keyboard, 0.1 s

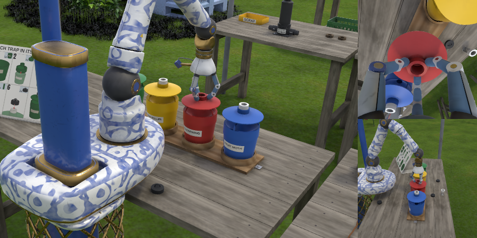R 110 668 1555, 0 100 -1, 59 0 81, 39, tips 0 -28 144, 23 14 144, -24 14 144. Base. Camera 875, 2 44 90, 100 -4 0

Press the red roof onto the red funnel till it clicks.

> d1 r1 z15 thumb 0 -2 1 index 2 2 1 middle -2 1 1
